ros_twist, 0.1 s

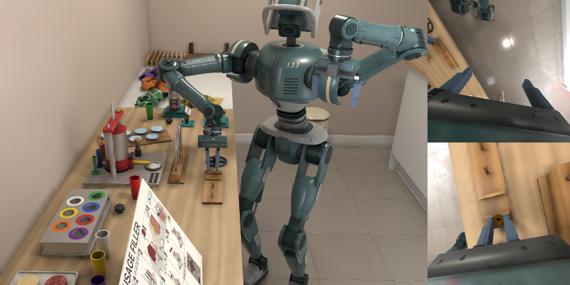R 435 -83 31, 36 26 -90, 57 -82 -1, 22. L 401 338 389, 0 0 -100, 0 100 0, 110. Base. Camera 1588 771 826, -73 -53 -43, -60 80 1

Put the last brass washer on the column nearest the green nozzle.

right_twist: {linear: {x: 0.008, y: -0.042, z: 0.190}, angular: {x: -0.08, y: 0.03, z: 0.00}}
right_gripper: {position: 0.000}
left_twist: {linear: {x: 0.000, y: 0.000, z: 0.000}, angular: {x: 0.00, y: 0.00, z: 0.00}}
left_gripper: {position: 0.110}
cmd_vel: {linear: {x: 0.000, y: 0.000}, angular: {z: 0.00}}
